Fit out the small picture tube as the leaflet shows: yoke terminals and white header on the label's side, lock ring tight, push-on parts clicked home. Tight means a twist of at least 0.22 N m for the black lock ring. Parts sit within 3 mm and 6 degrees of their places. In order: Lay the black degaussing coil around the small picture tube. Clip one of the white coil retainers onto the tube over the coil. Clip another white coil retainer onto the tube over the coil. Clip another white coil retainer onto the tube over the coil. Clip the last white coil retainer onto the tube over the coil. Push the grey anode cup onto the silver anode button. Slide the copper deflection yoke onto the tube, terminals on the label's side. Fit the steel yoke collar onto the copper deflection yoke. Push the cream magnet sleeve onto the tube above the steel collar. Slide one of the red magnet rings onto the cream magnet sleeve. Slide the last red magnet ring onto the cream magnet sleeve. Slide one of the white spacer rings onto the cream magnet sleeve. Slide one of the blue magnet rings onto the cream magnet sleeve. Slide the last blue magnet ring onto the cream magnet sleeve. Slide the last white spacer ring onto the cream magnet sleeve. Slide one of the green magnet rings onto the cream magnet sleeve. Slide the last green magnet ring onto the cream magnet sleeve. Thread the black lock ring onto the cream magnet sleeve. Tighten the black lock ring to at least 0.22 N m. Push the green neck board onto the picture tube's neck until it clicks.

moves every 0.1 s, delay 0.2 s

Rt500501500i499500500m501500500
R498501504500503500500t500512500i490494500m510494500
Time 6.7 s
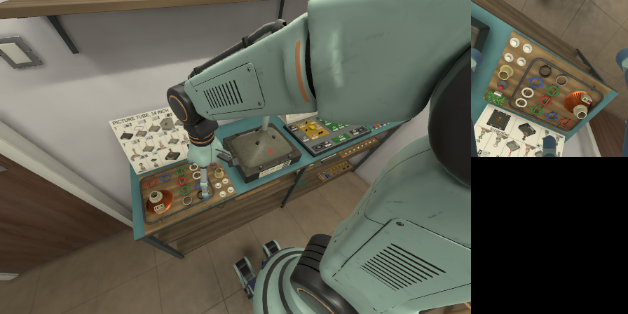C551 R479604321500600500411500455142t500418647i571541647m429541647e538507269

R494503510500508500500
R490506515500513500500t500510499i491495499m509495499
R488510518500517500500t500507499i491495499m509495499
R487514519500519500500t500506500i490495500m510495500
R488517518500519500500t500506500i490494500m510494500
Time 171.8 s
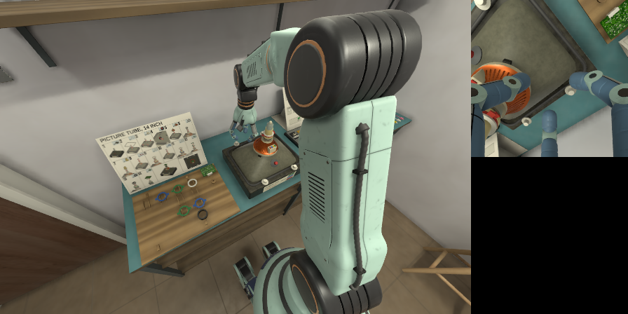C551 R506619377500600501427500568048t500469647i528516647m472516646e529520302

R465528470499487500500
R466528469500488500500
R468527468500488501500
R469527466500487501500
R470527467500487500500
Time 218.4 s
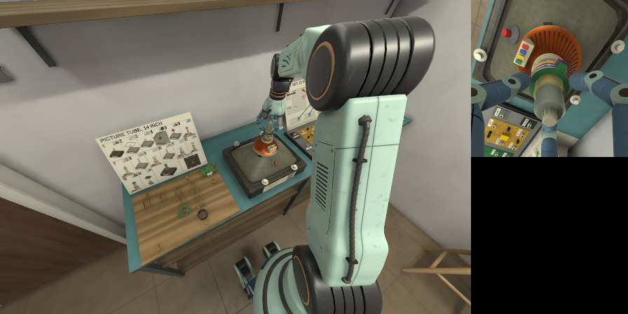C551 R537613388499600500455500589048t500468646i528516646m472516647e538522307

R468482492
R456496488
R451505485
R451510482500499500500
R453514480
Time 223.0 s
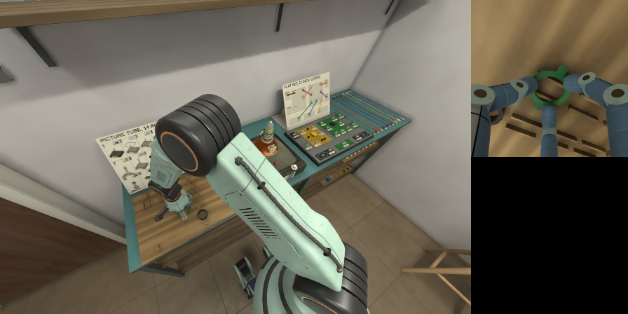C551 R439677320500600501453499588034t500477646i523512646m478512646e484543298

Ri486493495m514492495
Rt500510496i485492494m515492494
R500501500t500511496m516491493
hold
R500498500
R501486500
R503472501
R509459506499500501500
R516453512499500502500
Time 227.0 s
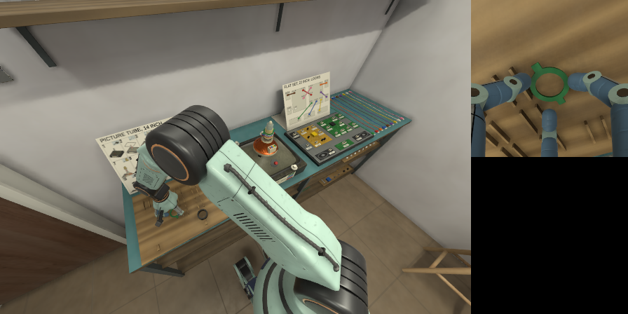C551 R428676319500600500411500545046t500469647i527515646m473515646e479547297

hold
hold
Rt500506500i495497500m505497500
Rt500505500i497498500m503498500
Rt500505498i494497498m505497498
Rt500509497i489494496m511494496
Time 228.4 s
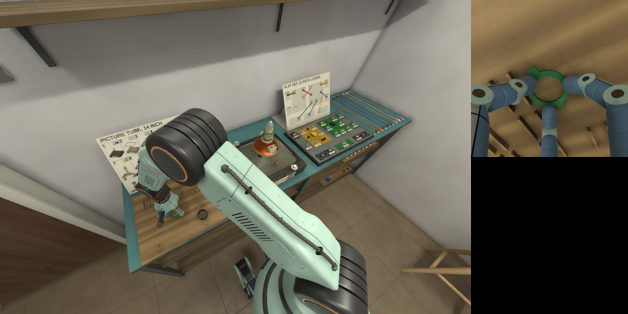C551 R428678319500600500411500546034t500476646i521512646m478513645e479549297

hold
R500498500
R500497500
R500495500
R500491500
R501481501500498500500
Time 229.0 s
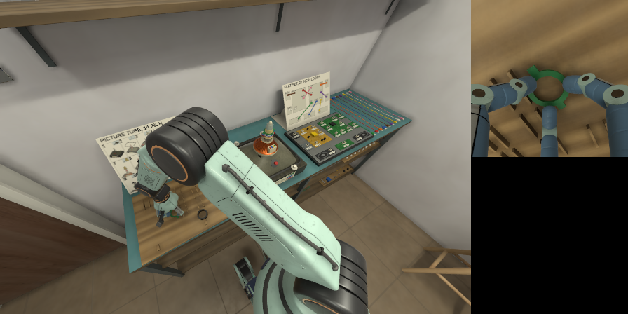C551 R428677319500600500411500546034t500476646i522512646m478513645e479548297

R504472502500496501500
R514465509500492501500
R525463516500488501500
R533465521500486502500
R537469524501486502500
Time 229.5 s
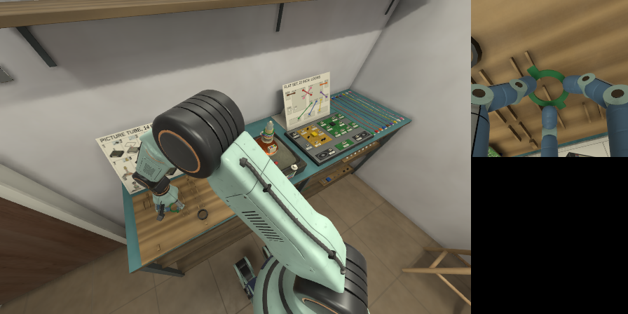C551 R432664322498600500407498537034t500476646i522512646m478513645e486540295

R538471525501486501500
R539472525500486501500
R539473525500486501500
R539472526501486501500
R539472526501486501500
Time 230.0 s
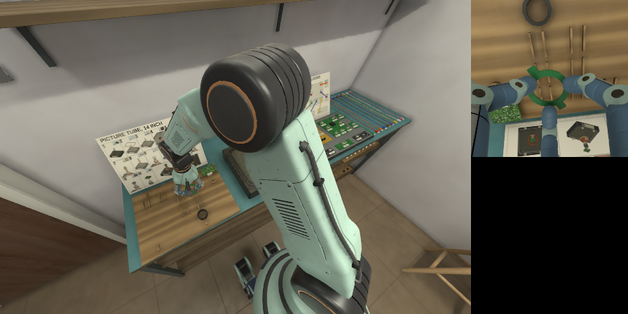C551 R453647334494600500401494512034t500476646i522512646m478513645e504526295

R538473525501486501500
R539472526501486501500
R540472526500486501500
R538473525500486502500
R538473525501486502500
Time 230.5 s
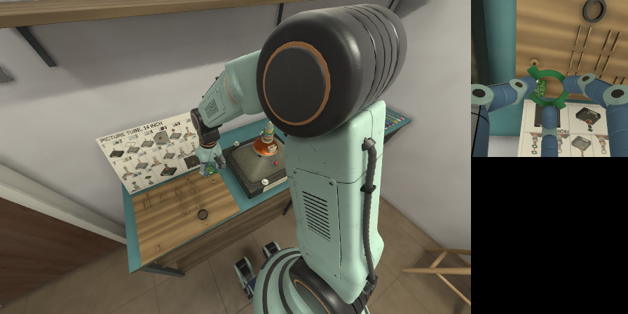C551 R474632348490600500402491485034t500476646i522512646m478513645e520518293

R539473525501486501500
R539473526501485501500
R539473526501485501500
R538473525500486501500
R539473525500486501500
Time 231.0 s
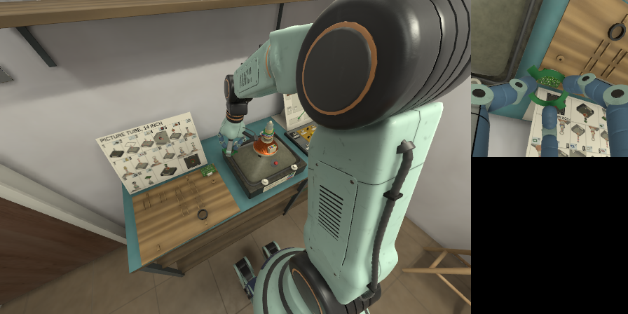C551 R495617361487599497410487459034t500476646i522512646m478513645e529515291

R538474526501486501500
R538473526501486501500
R539473525501486501500
R540475526501486502500
R540479526500487502500
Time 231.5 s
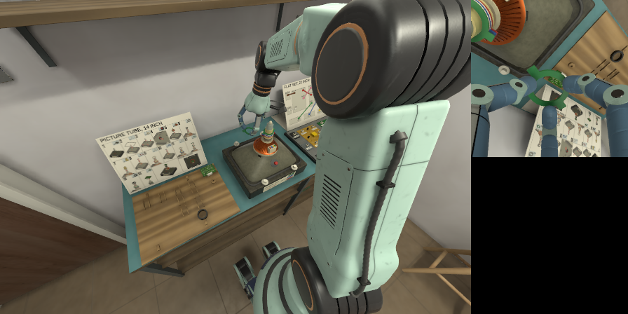C551 R516602375485599495424485437034t500476646i522512646m478513645e535516295

R538487525500487501500
R532498522501489501500
R522513515501491501500
R512524508501493500500
R505524503
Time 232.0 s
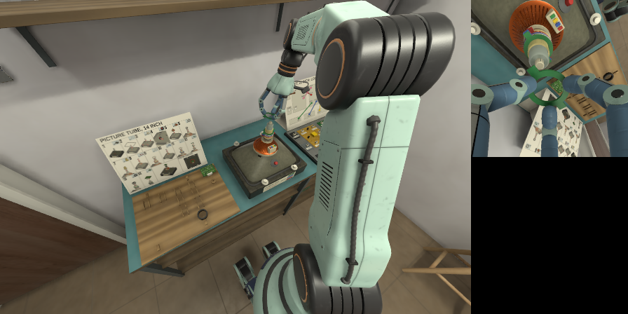C551 R536595387483598492441483421034t500476646i522512646m478513645e541521306

R501519501500499500500
R500510500
R500503500
hold
hold
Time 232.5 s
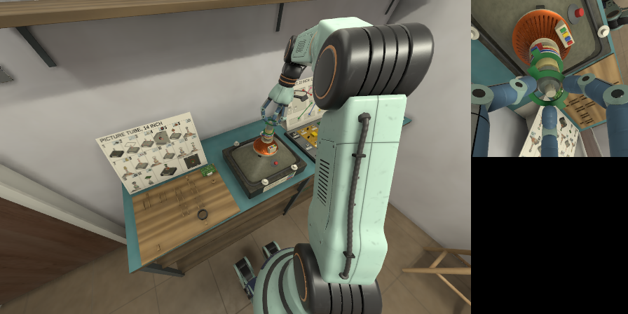C551 R538604389483598491445483418034t500476646i522512646m478513645e542524310

R499506499500501499500
R500512499499501498500
R500513500
R500512500
R500509500
R500506500
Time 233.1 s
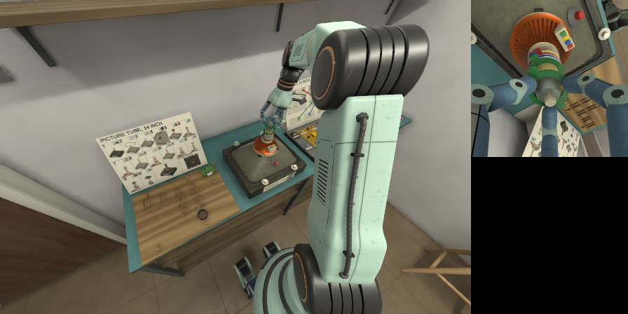C551 R538608389485598490444483419034t500476646i522512646m478513645e541525311

R499503499
R498501498501500499500
R497500498502500498500
R497501499502500497500
R497501499502500496500
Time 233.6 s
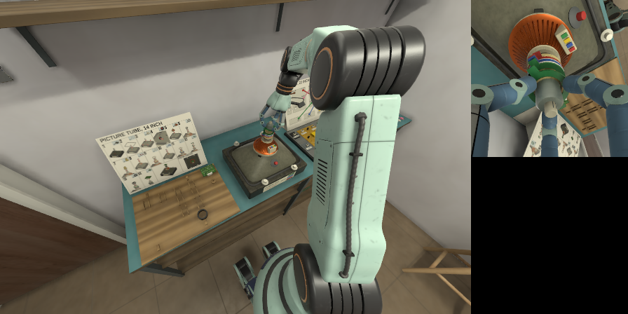C551 R538611388485598491444484419034t500476646i522512646m478513645e541525311

R497502498503500495500
R498503498503500493500
R498505499503501492500
R498506499503500494500
R500506499503500496500
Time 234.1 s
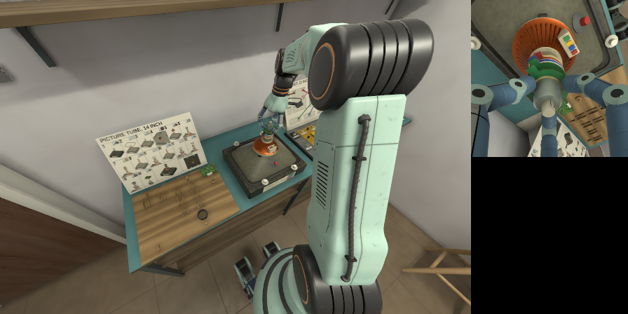C551 R537612388494600496443493418033t500475646i522511646m478512645e539523308

R500507500
R500508500500500499500
hold
R500502499
hold
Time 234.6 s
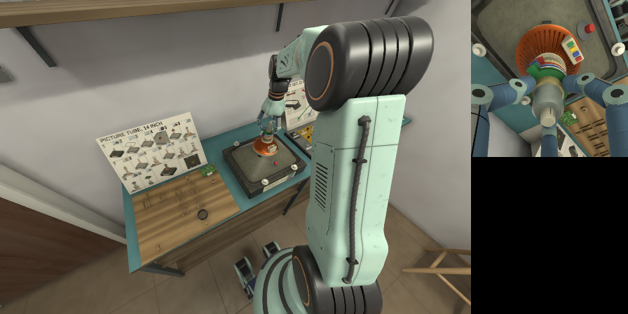C551 R537615388501600500443500418033t500475646i522512646m478512645e537522307

hold
Rt500508497i489495495m510495496
Rt500500499i498499498m502499499
Rt500491500i507505500m493504501
Rt500488501i510507501m490506501
Rt500489501i511507502m489507502
Ri506504501m494504501
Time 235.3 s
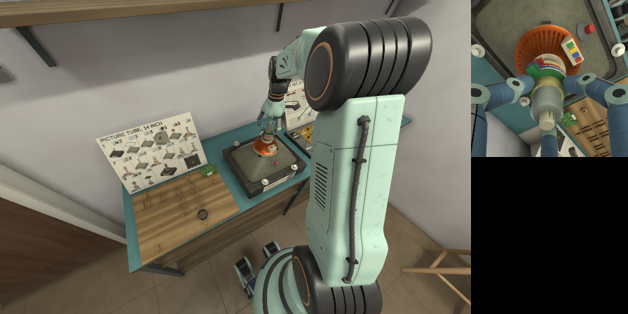C551 R537616388501600499443500418036t500473646i522512645m478512645e537522307

Rt500499500
hold
R500500501500499500500
R500500502500498500500
R500502502501497501500
R500505502501497501500
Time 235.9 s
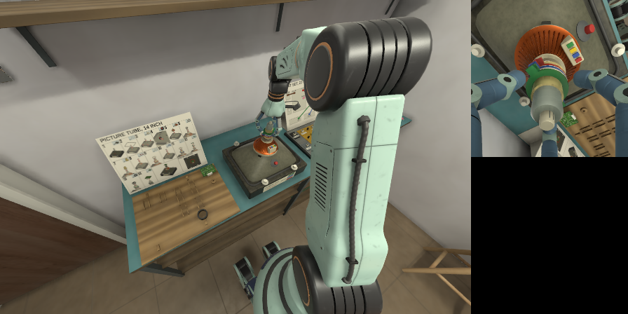C551 R537616388501600499443500418058t500463647i532519647m468518647e537522307

R500508501500498500500
R500513501
R501513500
R501509498
R502504497
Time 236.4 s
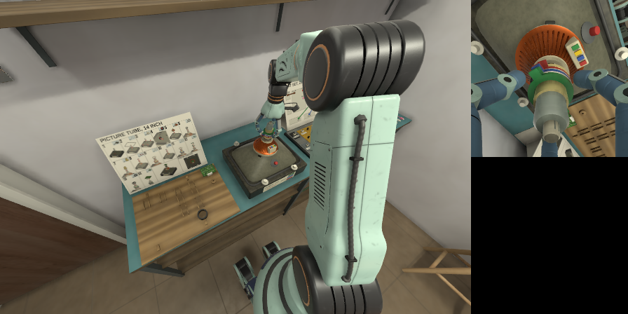C551 R537619389501600500446500416058t500463647i532519647m468518647e537523309

R502501496
R502500496
R502500496
hold
hold
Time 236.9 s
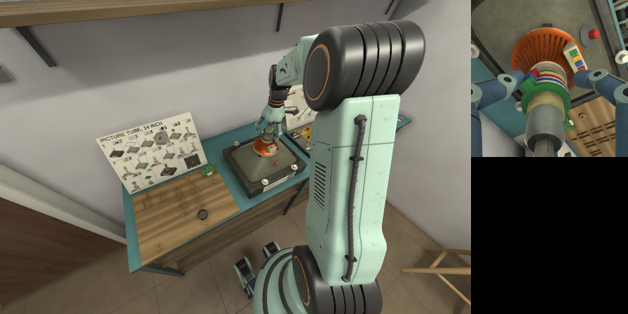C551 R538622388500600500446500416058t500463647i532519647m468518647e538523309

hold
Ri499499500m502500500
R499500501t500504499i496497499m505498499
R498500503t500508498i490494497m511495497
R498500503t500513497i485492495m515492495
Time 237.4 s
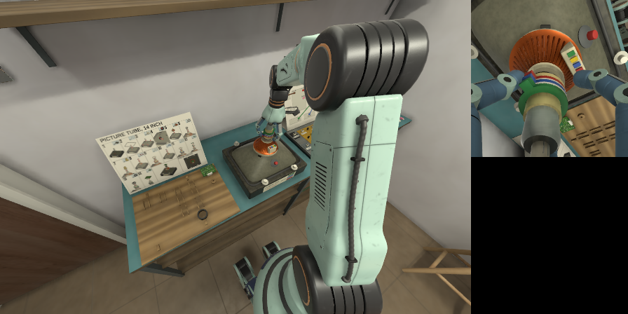C551 R538622387500600500446500416058t500463647i532518647m468518647e538523308

R499500502t500508498i490495497m510494497
Rt500501500i501501501m500498500
R500497501t500499501i505503502m497499501
R500486501
R500472500i503501501
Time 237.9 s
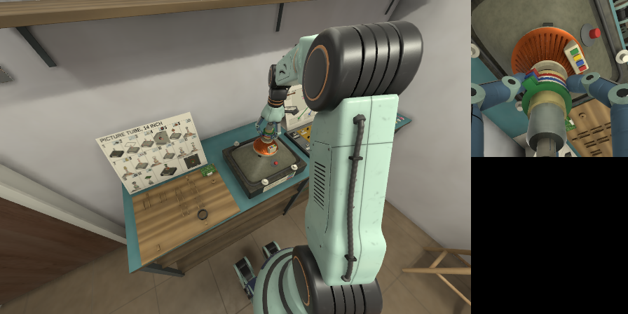C551 R537622388501600500446500416045t500468646i525515645m473516646e537523309

R499460499t500499500i502501500m499501500
R497455498500501500500t500498500i502501500m498502500
R490461491500503500500
R481473482500504500500m499501500
R471487473499505500500t500499500
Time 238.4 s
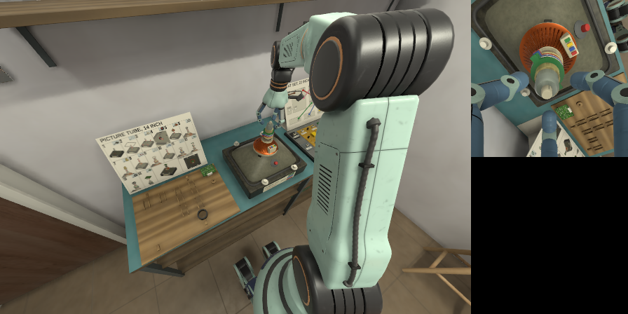C551 R536604387501600501445501416052t500466647i529517646m470517646e538520304

R465499467499506501500
R463508465500506501500
R464514465500505500500
R465517465499505500500
R465519466499506501500
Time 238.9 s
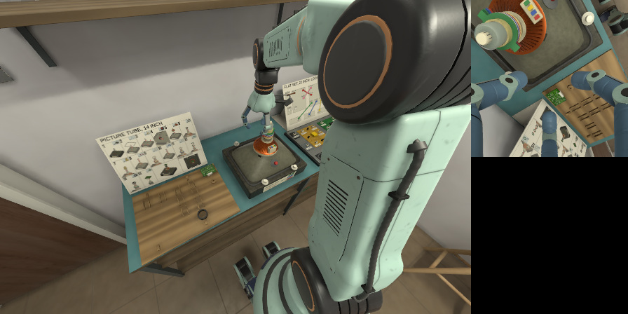C551 R519601371500600501437501422054t500465647i530517646m470517646e534514291

R465521467499506501500
R467522468500506500500
R466525467500506500500
R467526468499505501500
R468527469499505501500
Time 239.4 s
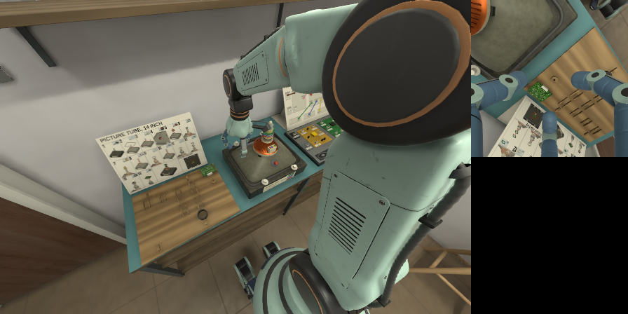C551 R500613353501600501429501430054t500465647i530517646m470517646e532511283

R469528470500506501500
R469530470500506501500
R470532470499506501500
R471533472499505501500
R471534472500505501500
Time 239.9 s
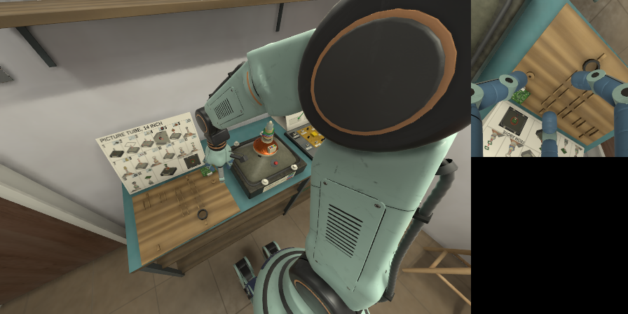C551 R483628337501600500422501438054t500465647i530517646m470517646e527512283

R472535473500506500500
R473537474500506500500
R475540476500506501500
R478541479499506501500
R483541484499505501500
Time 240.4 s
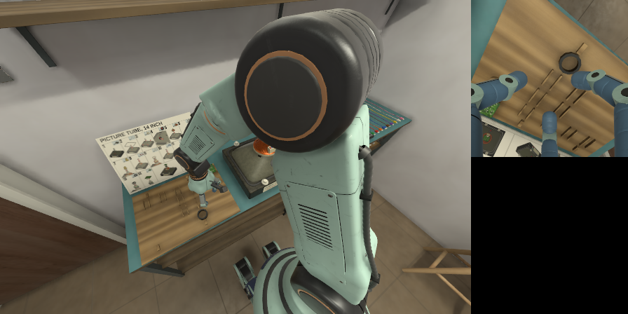C551 R468648322501600500416501446054t500465647i530517646m470517646e514518288

R488539489500504501500
R494530494500503501500
R498520498500502501500
R501509500
R501503500
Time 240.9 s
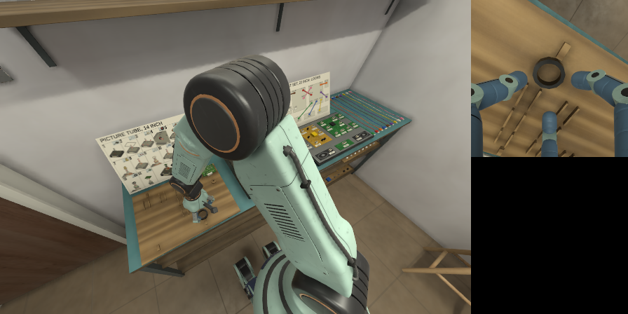C551 R461666315501600500412500453054t500465647i530517646m470517646e499529295

hold
hold
R500511500
R500523501
R500523501
R500517500
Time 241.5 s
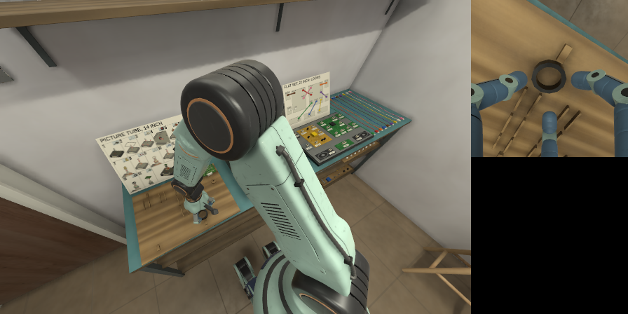C551 R461670315500600500411500454054t500465647i530517646m470517646e496531296

R500509499
R500503500
hold
hold
Rt500506500i495497500m505497500
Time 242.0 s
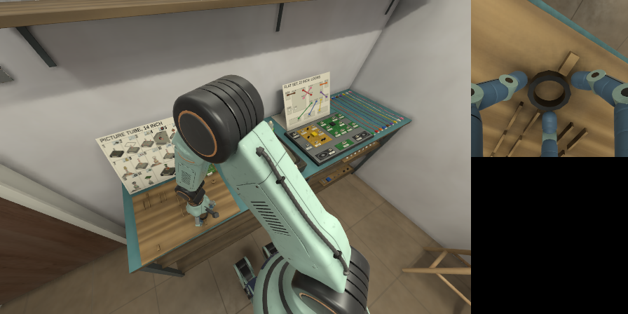C551 R461678316500600500411500454054t500465647i530517646m470517646e492536299

Rt500512500i490494500m510494500
Rt500512500i490494500m510494500
Rt500501499i499499499m502499499
Rt500504497i493496496m507496496
Rt500509495i488493494m512493494
Rt500511496i487493494m513492494
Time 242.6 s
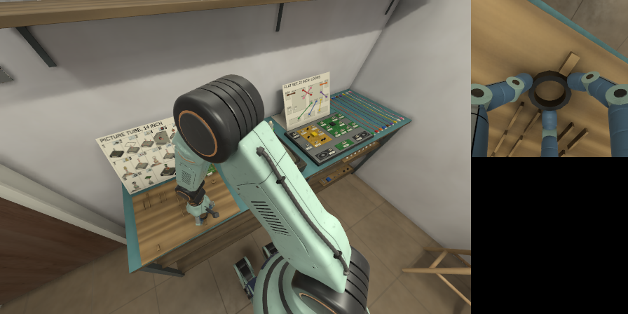C551 R461678316500600500411500454044t500471648i526515648m473515648e492536299

Ri487493495
hold
hold
R500497500
R501485501500499500500
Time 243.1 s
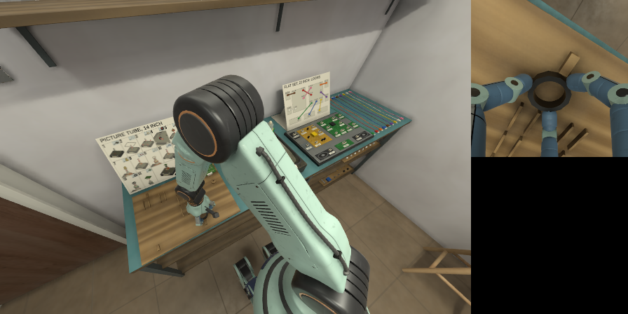C551 R461678316500600500411500454043t500471646i526514646m474515646e492536299

R502471502500497500500
R508460508500494501500
R515455515500492501500
R523456522500491501500
R527461526500491501500
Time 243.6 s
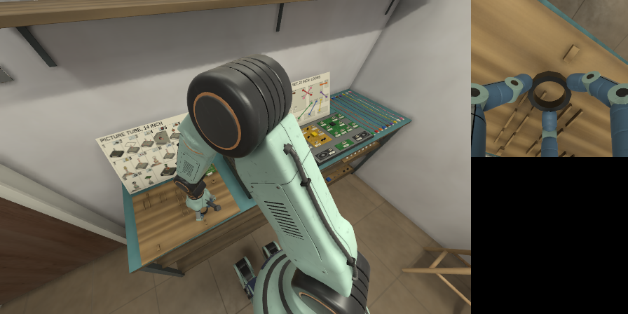C551 R463664318499600500415499448043t500471646i526514646m474515646e500529296

R530463529500491501500
R531466531500491501500
R533468532500491501500
R533471532500491501500
R534471533500491501500
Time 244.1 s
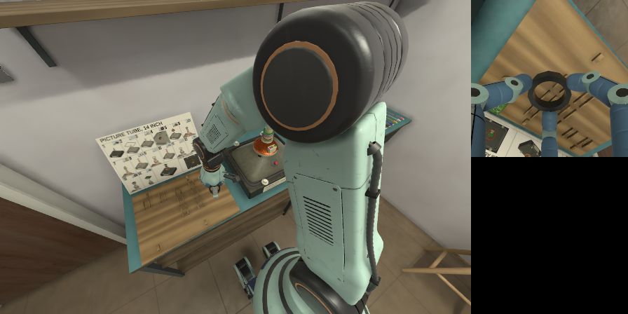C551 R479644333496600499425496434043t500471646i526514646m474515646e518517290

R533471533500491500500
R534471533500491500500
R534471533500491501500
R534471533500491501500
R533471533500491501500
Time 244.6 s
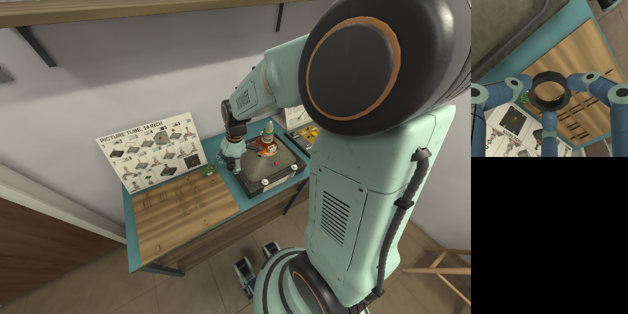C551 R497628350493600498437494423043t500471646i526514646m474515646e529513288

R534471533500491500500
R534472533500491500500
R534471533500491501500
R533472532500491501500
R534472532501491501500
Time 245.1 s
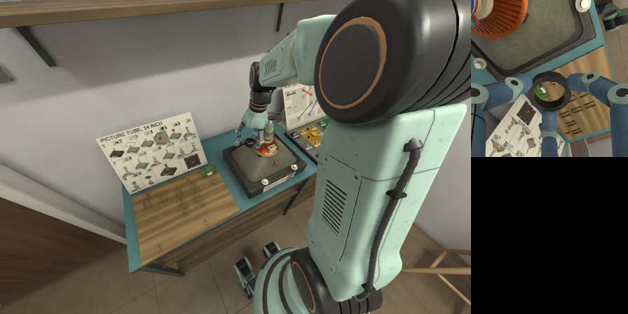C551 R516612368491600496451492413043t500471646i526514646m474515646e534514291

R533473533501491501500i487495496
R532477531500492501500
R528485527500493501500
R519500519500495500500
R511513511500496500500
